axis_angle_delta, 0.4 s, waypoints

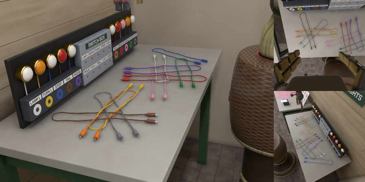R 520 228 1174, 0 0 -100, 0 -100 0, 132. Base. Camera 127 1161 1331, 35 -84 -42, -93 -37 -4

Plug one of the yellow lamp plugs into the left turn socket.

position: 0.0 0.0 -10.9
base: 0.0 0.0 0.0
